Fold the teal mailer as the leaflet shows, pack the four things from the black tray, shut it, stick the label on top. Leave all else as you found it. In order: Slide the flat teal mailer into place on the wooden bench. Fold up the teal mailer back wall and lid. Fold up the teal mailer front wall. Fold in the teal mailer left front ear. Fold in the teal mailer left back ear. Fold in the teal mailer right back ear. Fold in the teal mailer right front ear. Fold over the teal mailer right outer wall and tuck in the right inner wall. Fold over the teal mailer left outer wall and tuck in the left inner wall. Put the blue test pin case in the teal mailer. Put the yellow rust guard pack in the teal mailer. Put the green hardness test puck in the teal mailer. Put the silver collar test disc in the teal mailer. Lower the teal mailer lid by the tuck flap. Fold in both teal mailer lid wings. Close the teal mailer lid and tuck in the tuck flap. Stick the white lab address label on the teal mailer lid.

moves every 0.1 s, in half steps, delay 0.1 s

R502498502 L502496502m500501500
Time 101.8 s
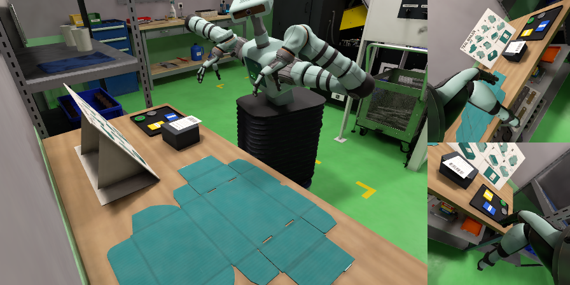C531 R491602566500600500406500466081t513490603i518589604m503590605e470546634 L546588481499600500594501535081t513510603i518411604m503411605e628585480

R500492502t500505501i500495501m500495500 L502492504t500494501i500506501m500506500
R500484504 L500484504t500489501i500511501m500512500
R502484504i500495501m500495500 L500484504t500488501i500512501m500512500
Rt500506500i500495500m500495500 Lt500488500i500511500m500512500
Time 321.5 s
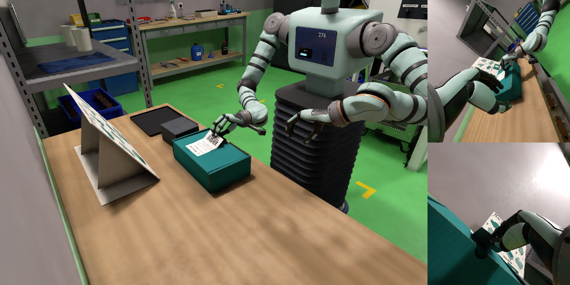C531 R498615450430553452456415470000t513533603i518541604m504543605e534610554 L557596413471594517581534453030t513482604i518439605m503439605e655579413

R500496502
Rt500507498i499494498m500498500
R498494500502500498500t500502499i500498499m500499500
R496492500503500494500t500499500i500501500m500501500e489492495
R496492500505500491500t500499500
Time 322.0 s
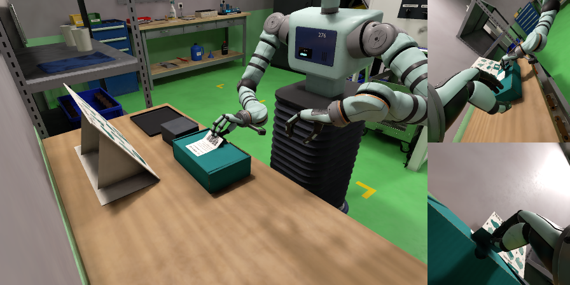C531 R498614450430554453456416470000t512532603i517541605m504543605e534610553 L557596413471594517581534453030t513482604i518439605m503439605e655579413

R494492499507498489500t500498500i500502500m500502500
R494492499511498485500t500497500i500503500m500503500
R494492499514498479500t500493500i500508500m500508500
R496492498518496474500t500485501i500515501m500512500
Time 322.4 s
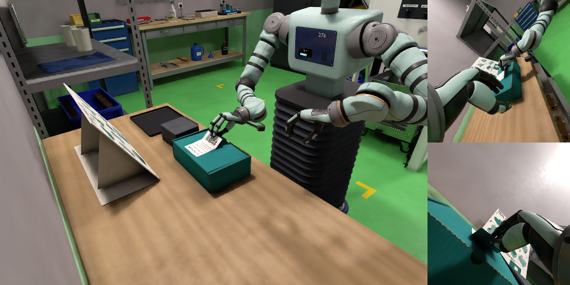C531 R497614449436562455449422464001t512530603i517543605m504545605e533608553 L557596413471594517581534453030t513482604i518439605m503439605e655579413

R496494498520494474500t501478500i500519501m500514500
R496494498520494474500t501472499i500521501m500516501
R496494498519496472500t502470497i500519500m500519501
R498494500520496474500t501476496m500515500e488480479
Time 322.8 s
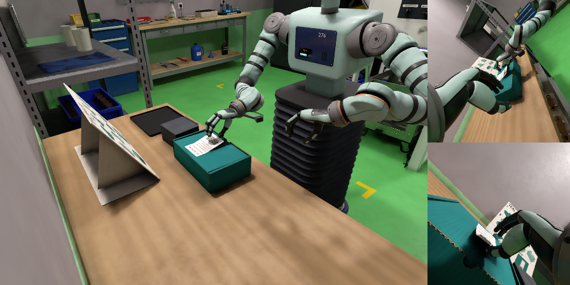C531 R496614449451580464437439452039t513510604i518563606m504560605e531606550 L557596413471594517581534453030t513482604i518439605m503439605e655579413

R500496500520496476500t502484496e478472480
R498500500520496476500t502492498e474468478
R496500500520496474500t499507502i500501500e472464479
R496496500520496474500t498515504e472460477
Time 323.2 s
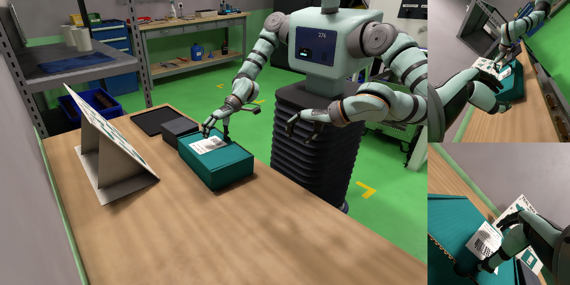C531 R496614448469592476429461442076t515486601i518575606m504575605e527601546 L557596413471594517581534453030t513482604i518439605m503439605e655579413

R496494498518496476500t498515503e472456475
R491490495518498478500e473450472
R487486491518500478500e475446468
R485484491516500478500e479444466
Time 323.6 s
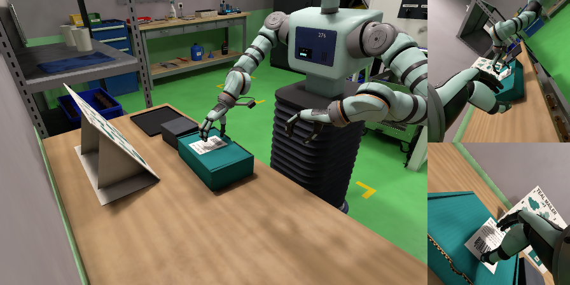C531 R495614448487599489425483436062t513501604i518575606m504575605e521592541 L557596413471594517581534453030t513482604i518439605m503439605e655579413

R485484491514500483500t500501500e489450467
R492488497509500489500
hold
hold
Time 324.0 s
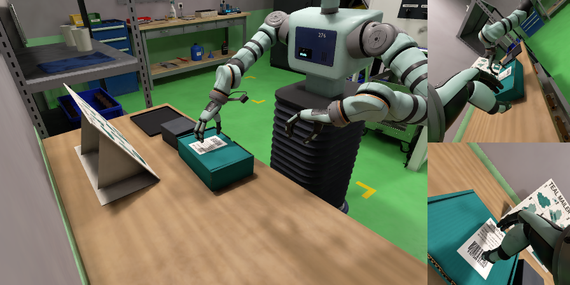C531 R493612446500600500424500435060t513503604i518575606m504575605e519582534 L557596413471594517581534453030t513482604i518439605m503439605e655579413

hold
R500496502
hold
R507500507502500498500
R516506519505504491500
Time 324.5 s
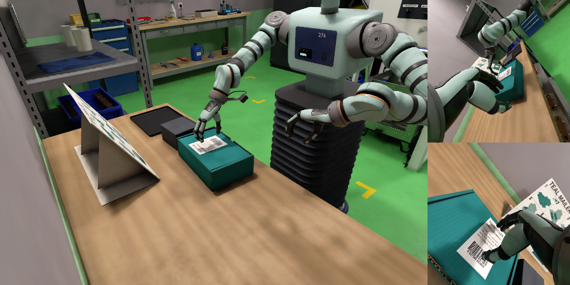C531 R493612446500600501424501435060t513503604i518575606m504575605e519582534 L557596413471594517581534453030t513482604i518439605m503439605e655579413

R520510524509506489500
R520510524509506489500
R516510519507504491500
R507512509505502493500
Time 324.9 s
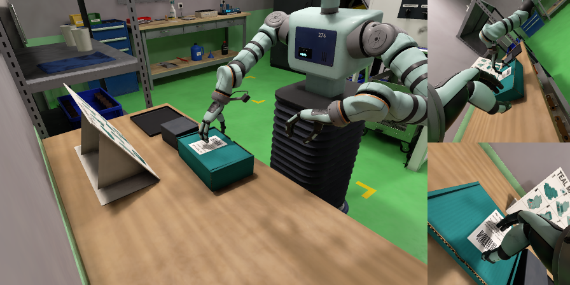C531 R497615450508599506422510439060t513503604i518575606m504575605e520584535 L557596413471594517581534453030t513482604i518439605m503439605e655579413

R502512504
R502510504502500498500
R496502500498500500500
R489492495494500505500
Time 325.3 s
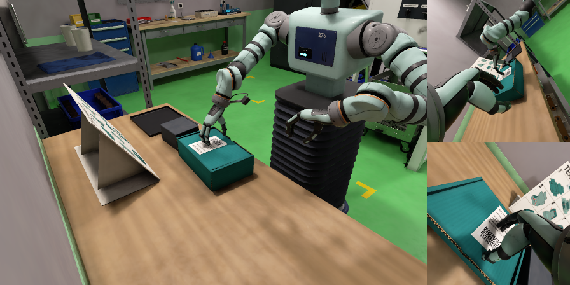C531 R498617451510599508422513439060t513503604i517575606m504575605e521585535 L557596413471594517581534453030t513482604i518439605m503439605e655579413

R481484490493500511500
R479480488493500513500
R481488490491500511500
R483498492491500509500
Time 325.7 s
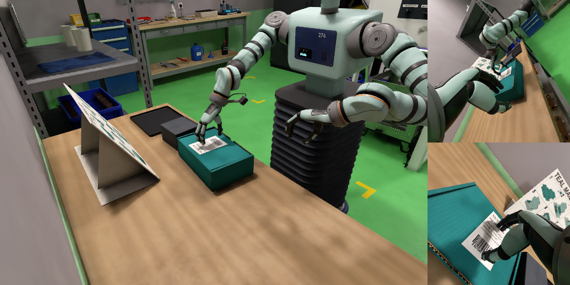C531 R494615448503600503421504439060t513503604i517575606m504575605e520584534 L557596413471594517581534453030t513482604i518439605m503439605e655579413

R487506495493500507500
R494512499496500504500
R498514502
R500514504
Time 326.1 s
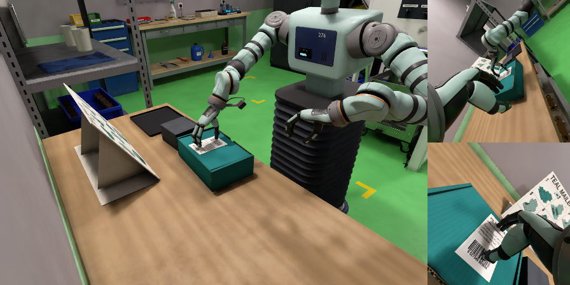C531 R491617446499600499421498439060t513503604i517575606m504575605e519584535 L557596413471594517581534453030t513482604i518439605m503439605e655579413

R500510504
hold
R500506504
hold
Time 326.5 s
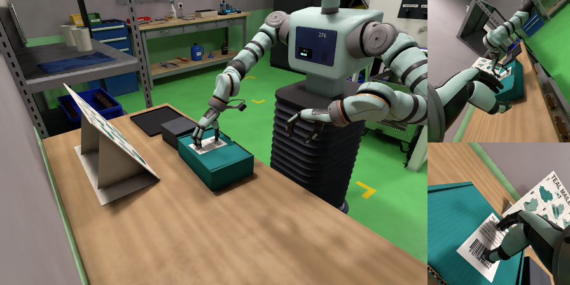C531 R491619446498600498421497439060t513503604i517576606m504576605e520584535 L557596413471594517581534453030t513482604i518439605m503439605e655579413

Rm500500501
R500506504500500500500
R502506504497500506500
R503508506493500509500
R503508506491500511500
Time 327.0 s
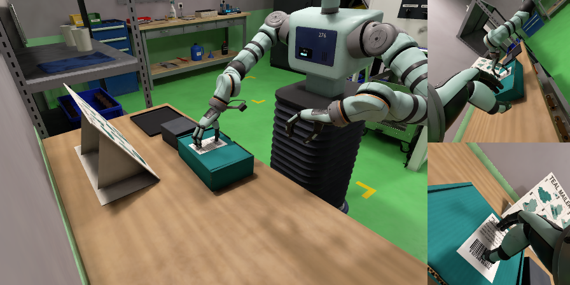C531 R491619446495600497421494439060t513503604i517575606m503576605e520585536 L557596413471594517581534453030t513482604i518439605m503439605e655579413

R503510506493500509500
hold
R500514504498500504500
Rt500499501
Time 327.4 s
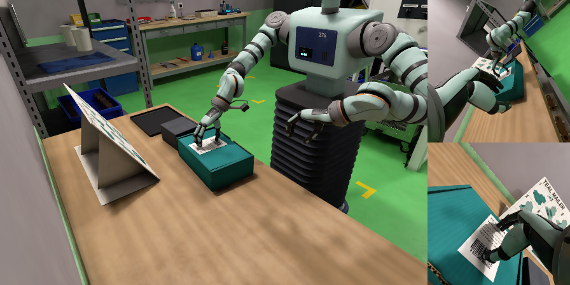C531 R491618446491599492422488439059t513504604i517575606m503576606e519587538 L557596413471594517581534453030t513482604i518439605m503439605e655579413

hold
R501492508498498504500
R503452516496494504500e482496520
R504424538491488507500e470498543
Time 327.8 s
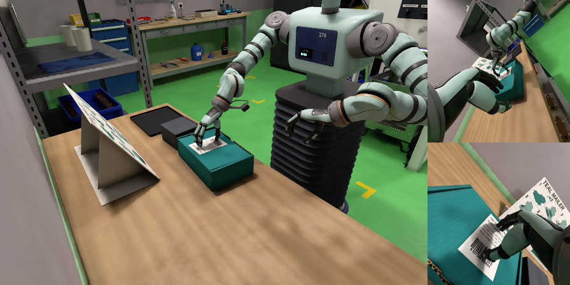C531 R492618447490599493422488438059t513504605i517575606m503576606e519588539 L557596413471594517581534453030t513482604i518439605m503439605e655579413

R505432572489484511500
R505446596487482513500
R502452604487482513500
R499456602487482511500
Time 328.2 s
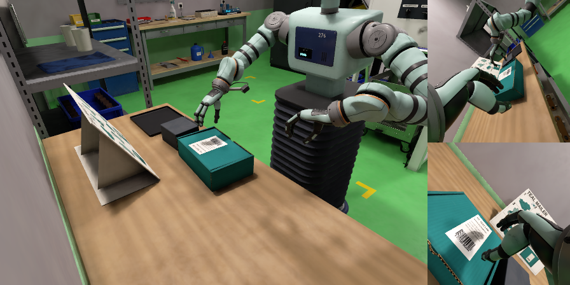C531 R492604460484597483431477432060t513503605i517575606m503576606e512590555 L557596413471594517581534453030t513482604i518439605m503439605e655579413

R497458601487482511500
R498458603487482511500e485488624
R500458604487480511500
R502466582491484509500
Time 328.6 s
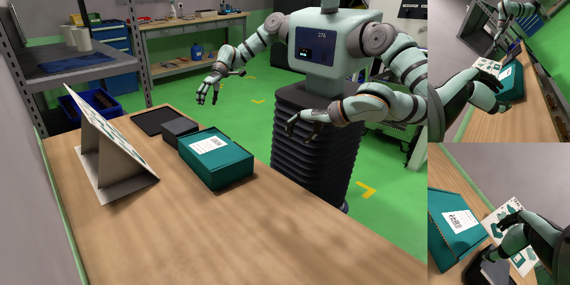C531 R491594482478593470443463426060t513503605i518575606m503576606e508591581 L557596413471594517581534453030t513482604i518439605m503439605e655579413

R502482538
hold
R500498500500500500500
hold
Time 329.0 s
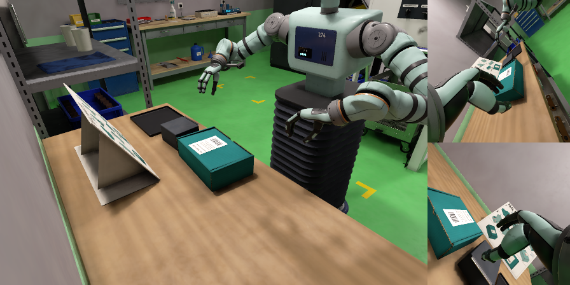C531 R491590492477591465450458424060t513503605i518575606m503576606e508588594 L557596413471594517581534453030t513482604i518439605m503439605e655579413

hold
hold
hold
R502496504
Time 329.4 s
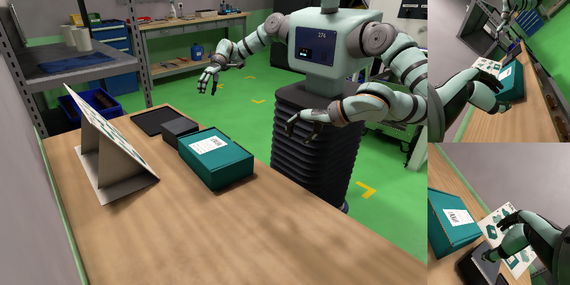C531 R491590492477591465450458424060t513503605i518575606m503576606e509589594 L557596413471594517581534453030t513482604i518439605m503439605e655579413

hold
hold
hold
hold
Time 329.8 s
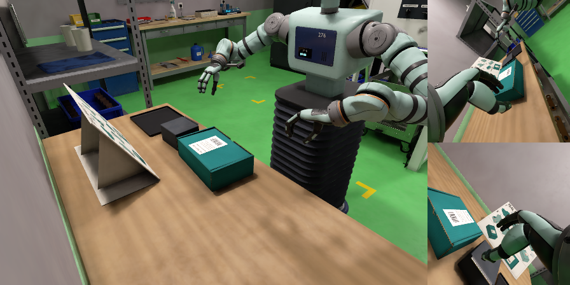C531 R491590492477591465450458424060t513503605i518575606m503576606e509588594 L557596413471594517581534453030t513482604i518439605m503439605e655579413

hold
hold
hold
hold
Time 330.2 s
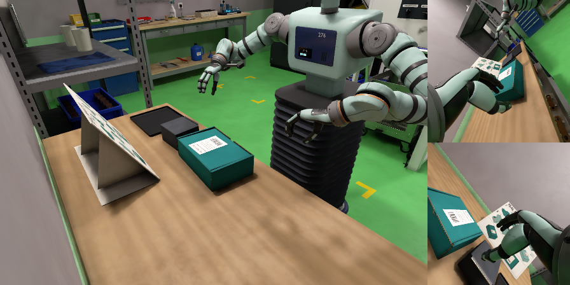C531 R491590492477591465450458424060t513503605i518575606m503576606e509588594 L557596413471594517581534453030t513482604i518439605m503439605e655579413

done
